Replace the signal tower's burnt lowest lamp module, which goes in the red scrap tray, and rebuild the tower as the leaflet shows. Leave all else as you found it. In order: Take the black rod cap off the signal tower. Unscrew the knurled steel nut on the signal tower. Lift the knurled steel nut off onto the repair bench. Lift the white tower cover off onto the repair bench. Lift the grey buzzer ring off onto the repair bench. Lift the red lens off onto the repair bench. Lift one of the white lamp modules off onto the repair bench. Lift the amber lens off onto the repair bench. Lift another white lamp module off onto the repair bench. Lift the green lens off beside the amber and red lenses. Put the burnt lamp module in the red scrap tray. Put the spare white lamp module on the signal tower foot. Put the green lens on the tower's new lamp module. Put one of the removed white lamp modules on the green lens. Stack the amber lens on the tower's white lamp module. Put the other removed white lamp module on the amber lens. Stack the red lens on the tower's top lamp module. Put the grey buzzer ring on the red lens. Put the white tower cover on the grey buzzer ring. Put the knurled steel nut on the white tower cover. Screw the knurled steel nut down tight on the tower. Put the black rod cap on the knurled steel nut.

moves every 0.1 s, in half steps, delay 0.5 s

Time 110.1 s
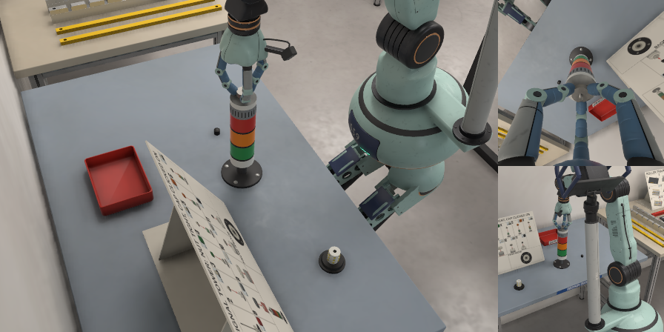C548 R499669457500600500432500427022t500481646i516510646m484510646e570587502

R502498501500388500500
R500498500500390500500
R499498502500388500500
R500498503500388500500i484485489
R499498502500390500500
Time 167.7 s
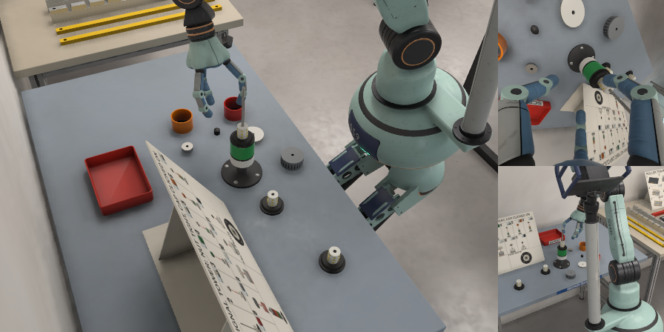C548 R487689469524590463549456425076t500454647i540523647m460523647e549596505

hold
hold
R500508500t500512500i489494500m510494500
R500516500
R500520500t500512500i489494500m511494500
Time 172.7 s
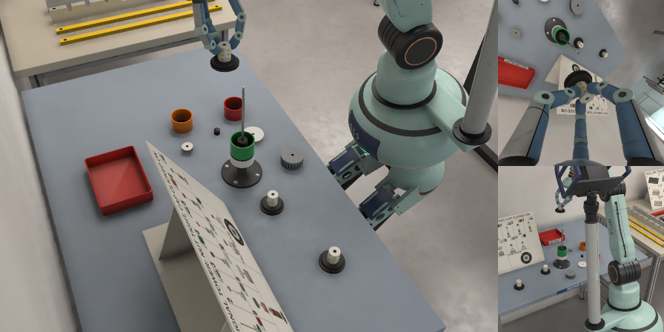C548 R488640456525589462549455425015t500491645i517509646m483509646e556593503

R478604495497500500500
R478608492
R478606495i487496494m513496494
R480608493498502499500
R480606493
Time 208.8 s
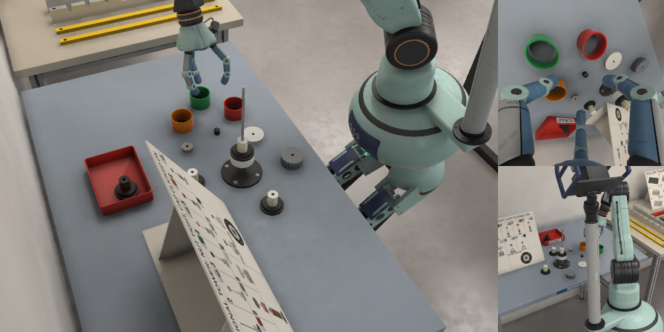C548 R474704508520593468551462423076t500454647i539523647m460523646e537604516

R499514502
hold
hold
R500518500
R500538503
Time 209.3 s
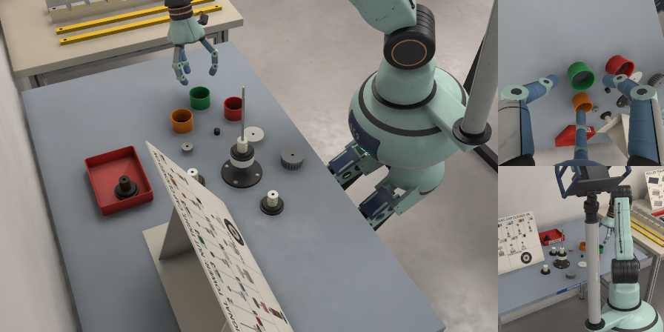C548 R466711524518594472552467421076t500454647i539523647m460523646e530611523

R500546503
R500544500
R501534498
R500520500
R500510500
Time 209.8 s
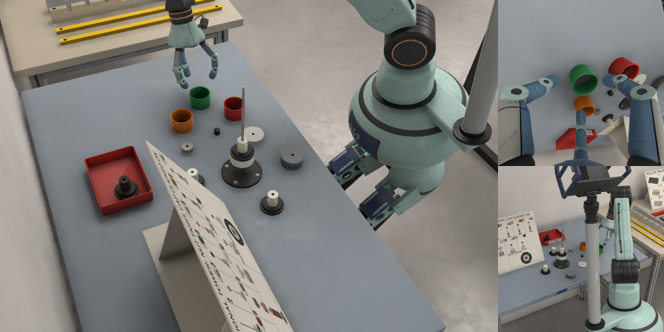C548 R466714524518595472552467421076t500454647i539523647m460523646e528612523

R500504500
hold
hold
Ri493496501m506497501
Ri496498502m504498502
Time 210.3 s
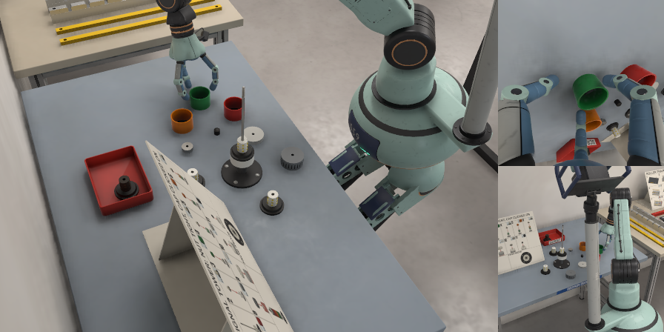C548 R466723524518594472552467421076t500454647i539523647m460523646e525617524

Ri489494498m511494498
Ri489494498m511494498
Ri489494498m511494498
Ri488496497m511495497
Rm512497497
Ri488498497
Rm512499497
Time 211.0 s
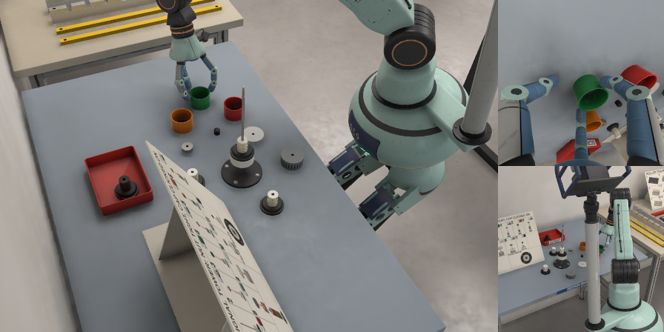C548 R466724524517595472552467421068t500454647i534520648m465520647e525617524

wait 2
R500480500
R500458500
R504432493
R507412482
R515404466
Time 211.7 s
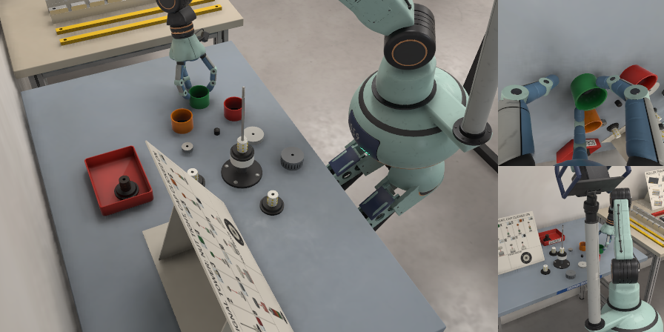C548 R466724524517595472552467421064t500454647i533516647m467516646e525617524

R522408451
R529416441
R530420436
R531424435
R531426432
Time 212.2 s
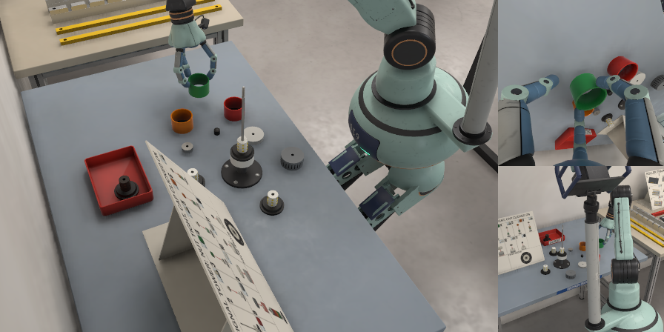C548 R467710523517595473552468421064t500454647i533516647m467516646e530610522

R531428432
R531426432
R532424430
R533426432
R533430429
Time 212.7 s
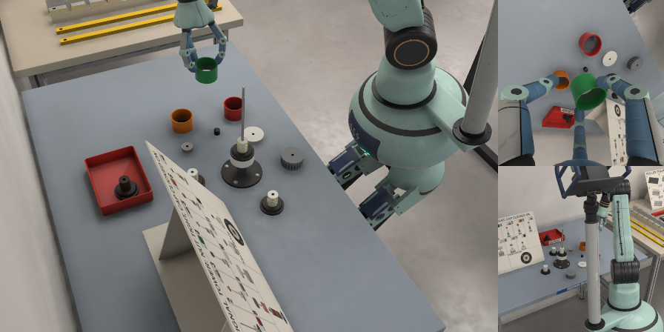C548 R474687507517595473552468421064t500454647i533516647m467516646e544598514

R533436426498498499500
R537444419
R539456418
R537478424
R531498435
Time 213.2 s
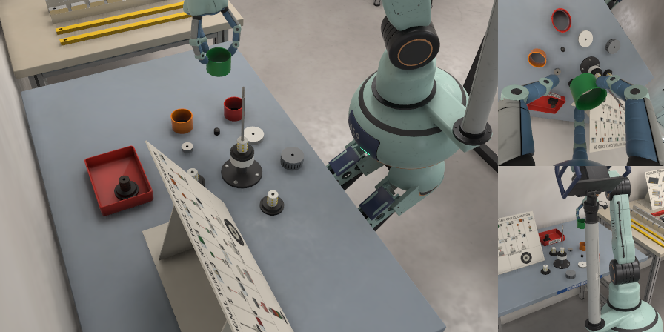C548 R483667488517595473552468421064t500454647i533516647m467516646e557591509

R520512457
R508516481
R502512494
hold
hold
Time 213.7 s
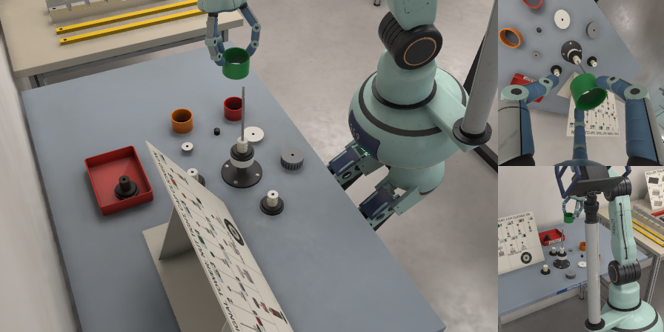C548 R493654467517595473552468421064t500454647i533516647m467516646e566588506

hold
R500522500497500497500
R500546500494500495500
R499574502
R500590500
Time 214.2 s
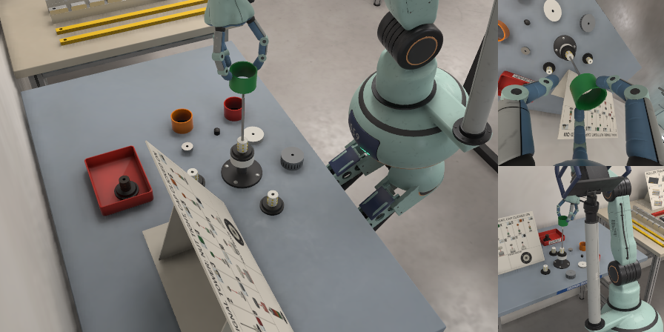C548 R496657461517595472552467421064t500454647i533516647m467516646e567587505

R501602498
R500600500
R502600501
R502598501500502500500
R502582501
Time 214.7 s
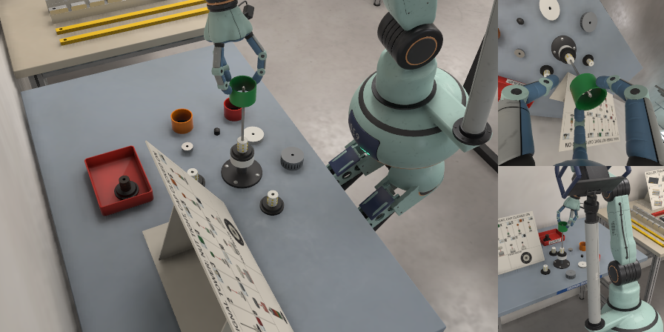C548 R496669461520593470551464422064t500454647i533516647m467516646e564588504

R500562500
R500540500
R502528501
R500518500
R500510500
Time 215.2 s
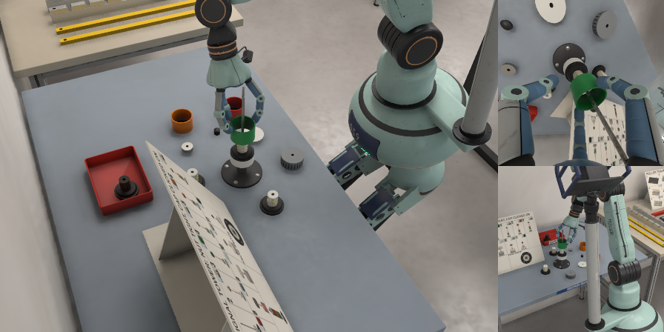C548 R496696461520593470551463422064t500454647i533516647m467516646e555593502

hold
hold
hold
Ri491499498m509499498
Ri497500500m503500500
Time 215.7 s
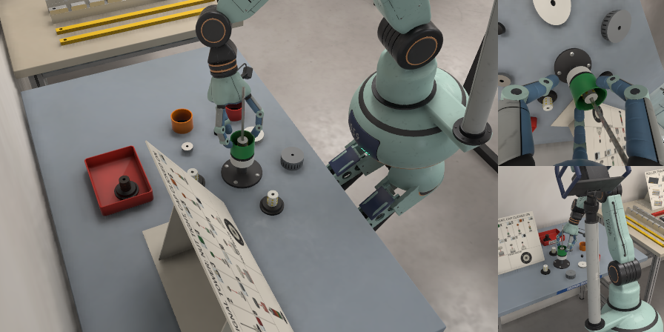C548 R496705461520593470551463422064t500454647i533516647m467516646e551596500

Rt500499500i501501500m499501500
R500496500t500496500i503502500m497502500
R497484500t500497500i503502500m497502500
R492470504t500501500
R470470511i503502500m497502500
R445480519i505504500m496504500
R424498507497500497500i504505499m497504500
R414512488493500496500m498504500
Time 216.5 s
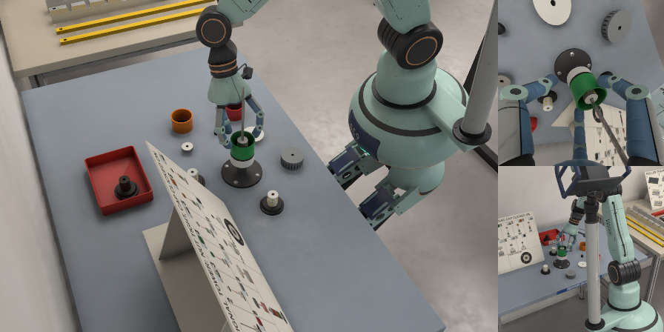C548 R496704461520593470551464422069t500452647i535517647m464517646e551596500

R418528461486500491500i500502500
R432536444483500489500i500501500
R448542444485500493500
R465544458490500497500
R482536477
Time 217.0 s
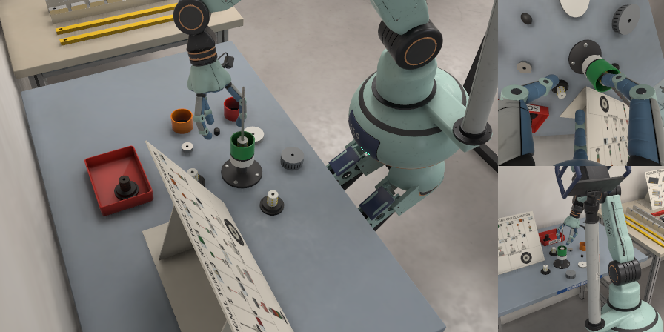C548 R486699463521593469551463422075t500453647i540521647m461520646e546599501

R494528492497502500500
R500514497
hold
hold
hold
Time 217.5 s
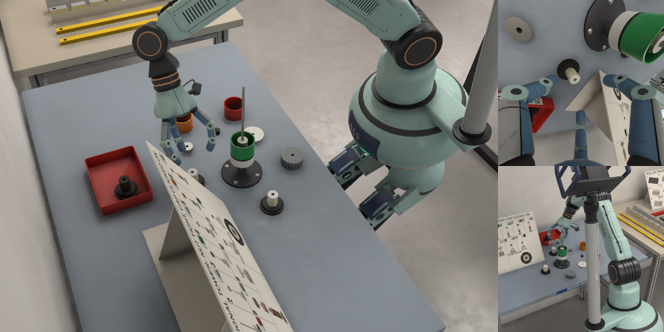C548 R468709451528587459548450428077t500454647i540523647m460523646e527617496

R501506498t500512500i490494500m510494500
R501512498
R503516497t500512500i489494500m510494500
R503516497t500512500i489494500m510494500
R501516498t500505500i496498500m505498500
R501516498t500506498i493496498m507496498
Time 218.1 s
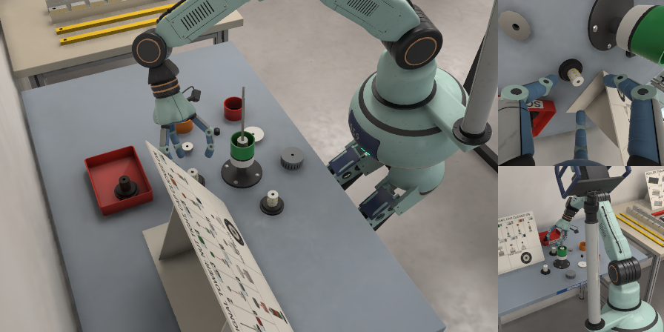C548 R468712450527587458547450428077t500454647i540523647m460523646e526619496

R501516498t500504500i496498500m504498500
R500516500i496498500
R500518500t500499500i500500501m500500501
R500518500t500507497i490494496m510495496
R500516500t500501500i499500500m501499500
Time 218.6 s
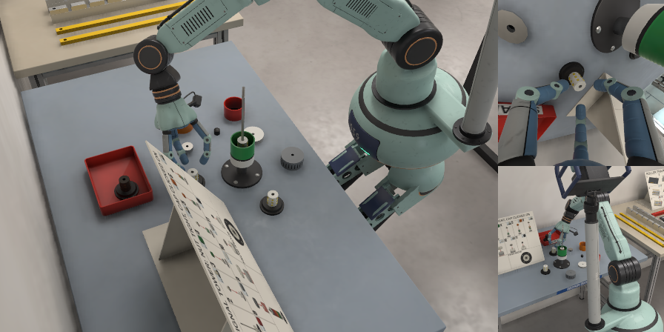C548 R469716450527587458547450428044t500471647i526515647m473515646e525621495

R500514500t500500501m500500501
Ri504502502
hold
R500500500
hold
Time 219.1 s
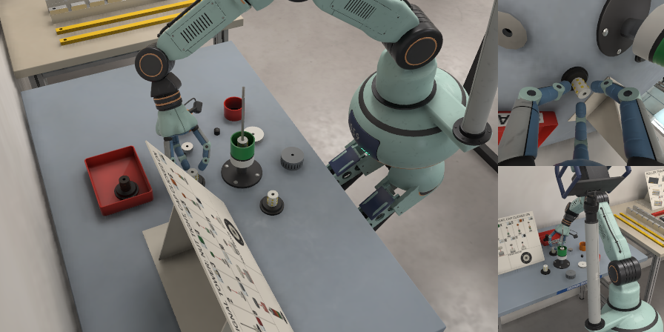C548 R469721449527587458547450428034t500475646i521512646m478512646e524623495

Ri495497501m505497501
Ri490494496m510494496
Ri490494496m510494496
Ri490494495m510495495
Ri489497495m511497495
Ri488498495m512498495
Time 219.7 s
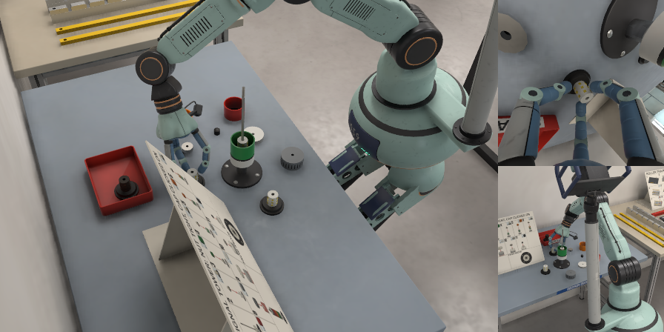C548 R469723449527587458547450428034t500475647i521512647m479512647e523623495

Rm512499495
hold
hold
hold
R500480500
R500456500
